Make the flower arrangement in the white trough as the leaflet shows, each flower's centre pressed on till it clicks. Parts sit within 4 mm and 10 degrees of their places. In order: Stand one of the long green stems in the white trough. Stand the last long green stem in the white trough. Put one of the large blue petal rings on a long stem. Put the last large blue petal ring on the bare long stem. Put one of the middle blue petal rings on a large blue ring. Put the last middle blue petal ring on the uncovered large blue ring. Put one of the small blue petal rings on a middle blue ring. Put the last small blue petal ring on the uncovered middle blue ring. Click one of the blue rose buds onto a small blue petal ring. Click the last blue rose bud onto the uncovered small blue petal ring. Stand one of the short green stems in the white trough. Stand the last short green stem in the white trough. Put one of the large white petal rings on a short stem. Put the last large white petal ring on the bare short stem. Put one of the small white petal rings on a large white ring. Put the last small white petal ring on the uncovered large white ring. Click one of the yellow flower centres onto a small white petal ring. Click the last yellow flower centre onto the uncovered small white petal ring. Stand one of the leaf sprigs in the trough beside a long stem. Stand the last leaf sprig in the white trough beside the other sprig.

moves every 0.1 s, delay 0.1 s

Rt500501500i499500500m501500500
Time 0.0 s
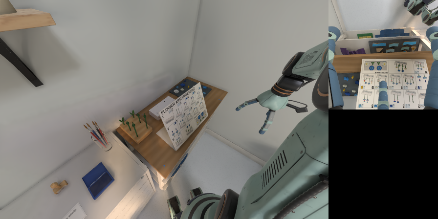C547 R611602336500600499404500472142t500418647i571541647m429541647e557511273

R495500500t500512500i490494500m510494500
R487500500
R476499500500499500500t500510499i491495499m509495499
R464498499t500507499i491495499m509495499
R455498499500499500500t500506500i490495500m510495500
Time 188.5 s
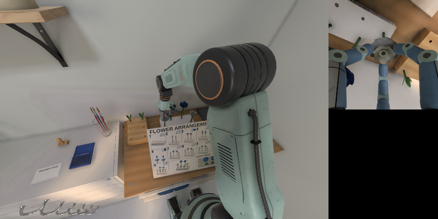C547 R502636367500600500401500483040t500472647i525514647m477513647e530526299

Rm498501500
hold
Ri500501500
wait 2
R500492500t500505500i496497500m505497500
R500481500i496497500
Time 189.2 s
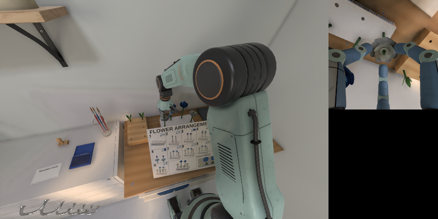C547 R502636367500600500401500483043t500471647i525515647m475515647e530525298

R502468500t500505500i496497500m505497500
R506458500t500505500i496498500m504498500
R517455501t500503499i497498499m503498499
R527459504500501500500t500503499i497498499m504498499
R535473505500507500500i498499499m502499499
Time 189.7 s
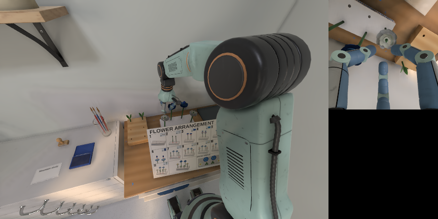C546 R507616367500600500401500483027t500478646i519511646m482511646e535519290

R540487506500514500500t500502500i498499500m502499500
R543499507500515500500t500501500m501499500
R547506507500514500500t500499501i501501501m499500501
R549510506499513499500i501501501m498501501
R550512504499513499500
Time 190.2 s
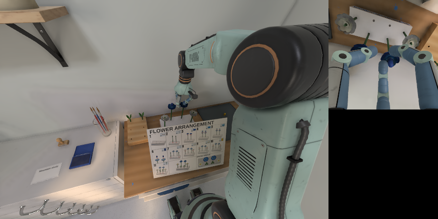C547 R530612371499600500400499507024t500480646i518510646m483510646e542518290

R552512502500513499500m499501500
R552512499501512499500
R553512495500513500500
R552512492500513500500
R551512489500513499500
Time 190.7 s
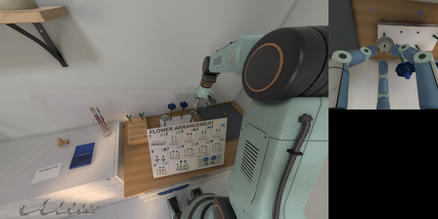C546 R559619370499600500405499531026t500479647i519511647m482511647e551518291

R549511486500513499500
R546511484500512499500
R545512483500512499500
R544516482500514499500
R544521482500516499500
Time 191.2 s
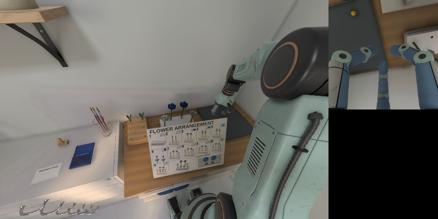C546 R586625361499600500416499553026t500479647i519511647m482511647e559519291

R539527484500516499500
R535534485500516499500
R527541489500514499500
R520546492500513500500
R513547495500512500500
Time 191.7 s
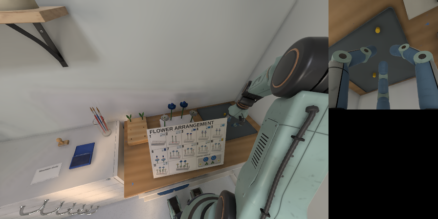C546 R604644353499600500434499575026t500479647i519511647m482511647e569525299

R507545497500511499500
R502534499500509499500
R500520500500505500500
R500510500500502500500
hold
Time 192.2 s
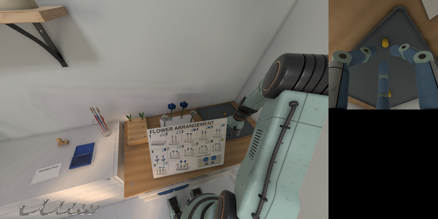C547 R607662352499600500447500585026t500479647i519511647m482511647e574533306

hold
hold
R499504500
R498509500
R497514500
R497517500500499500500
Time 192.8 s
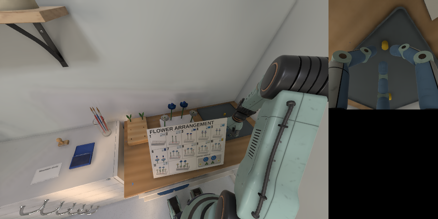C546 R607665352500600500447500585026t500479647i519511647m482511647e575535308

R498515500
R499510500
R500504500
hold
R500500500
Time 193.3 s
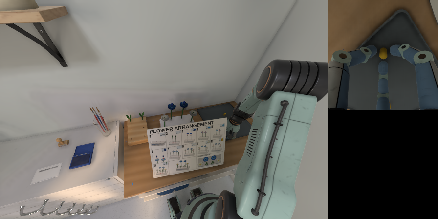C546 R606671352500600500446500584026t500479647i519511647m482511647e576537310

hold
Rt500505500i495497500m505497500
hold
Rt500506500i495497500m505497500
Rt500505500i495497500m505497500
Rt500505500i495497500m505497500
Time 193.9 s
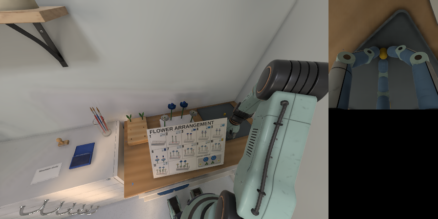C547 R606671352500600500447500585013t500486647i513508647m487507647e576537310

Rt500506500i495497500m505497500
Rt500504498i495497497m505497497
R499501500t500508495i488493493m511493493
Rt500513492i482490488m517490488
Rt500514492i482490488m518490488
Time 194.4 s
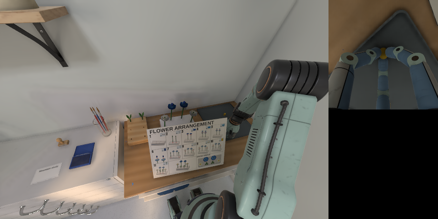C547 R606671352500600500447500585008t500488646i511506647m489506647e576537310

R500499500
R500492500
R500482500m517490489
R500469500
R500459500
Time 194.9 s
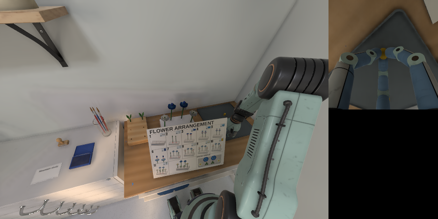C547 R605663352500600500447500585008t500488646i511506647m490506646e574533306

R500451500
R500449499
R499448500500500500500
R498447501
R492449503
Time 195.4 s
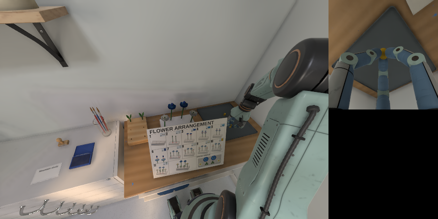C546 R605635352500600501447500585008t500488646i511506647m490506646e566521293

R485452506
R475459511499496500500
R465470516499492500500
R457483520500490501500
R454495521500489501500
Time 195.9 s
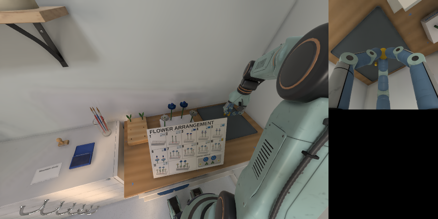C546 R590616359500600500439500579008t500488646i511506647m490506646e557516286

R454504522500490500500
R453510522500491500500
R452513522500491501500
R453513521500490501500
R457511520501491501500
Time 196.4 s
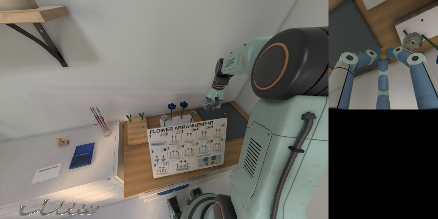C547 R564620371501600499425501566008t500488646i511506647m489506646e551520293

R462510518501493501500
R471508513500495501500
R482505508500496501500
R492502504
R498500501
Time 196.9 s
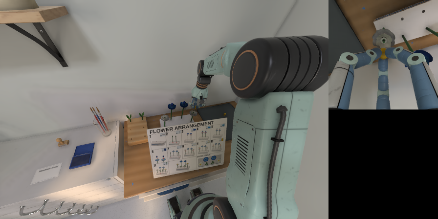C547 R550624377500600500419500559008t500488646i511506647m489506646e547523299

hold
hold
R501506499
R501511498
R501514498
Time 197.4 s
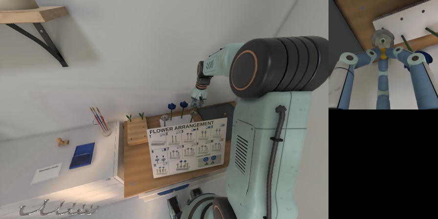C547 R551626377500600500419500559008t500488646i511506647m489506646e547523299

R500515499
R500513499
R500510499
R500508500
R500506500
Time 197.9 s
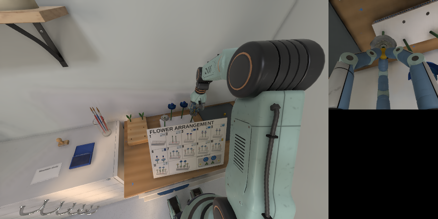C546 R551633376500600500419500559008t500488646i511506647m489506646e547525302

R500503500
Ri483489489
hold
hold
R500502500
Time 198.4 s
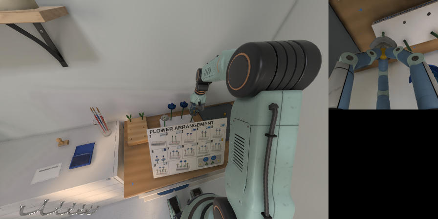C546 R551634376500600500419500559008t500488646i511506647m490506646e547525302

R500504500
R500505500
R500505500
R500507499
R500509499
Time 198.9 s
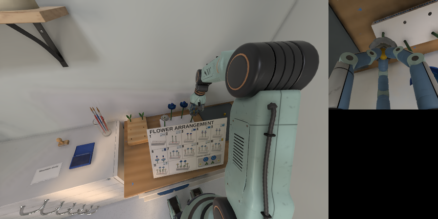C546 R551635377500600500419500559008t500488646i511506646m490506646e547526303

R500511499
R500500501500500500500
hold
hold
hold
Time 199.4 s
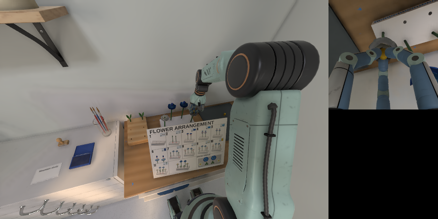C546 R551635377500600500419500559008t500488646i511506646m490506646e547526302

R500502499
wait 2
R500500500t500508496i489494494m511494494
R500498500t500501499i498499499m502499499
Rt500498500i501501500m499501500
Rt500497500i503502500m497502500
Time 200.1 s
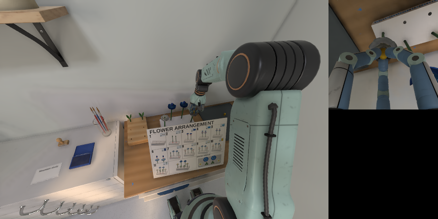C547 R551635376500600500419500559010t500487646i512506647m489506647e547525302

Rt500496500i504502500m496502500
hold
hold
Rt500499500i501501500m499501500
R500498500t500497500i503502500m497502500
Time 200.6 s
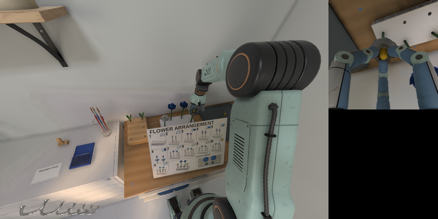C547 R551635376500600500419500559019t500482646i516509647m485509647e547525302

R500492500
R501485500
R504478502t500499500
R509476505
R519490512499502500500
